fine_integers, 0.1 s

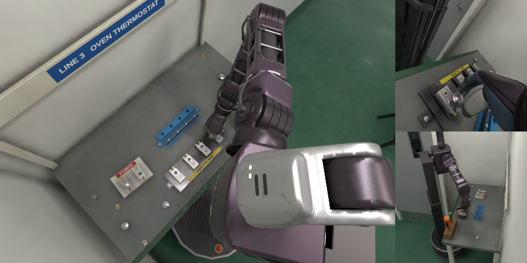R 129 -285 879, 0 0 -100, 26 96 0, 18, tips 12 24 104, 20 55 105, 5 54 105, -8 35 48, -18 35 43. Base. Camera 186 53 1824, 1 -32 -95, -97 -23 6
12908,-28503,87919,4169,31127,18,1813,1227,2392,10444,2013,5520,10540,519,5411,10529,-838,3534,4768,-1830,3474,4322,0,0,0

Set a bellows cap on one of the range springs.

12944,-28568,87766,4177,31207,102,362,1445,4639,9634,1809,4296,10142,491,4390,10113,-843,3483,4770,-1790,3437,4334,9,-3,1
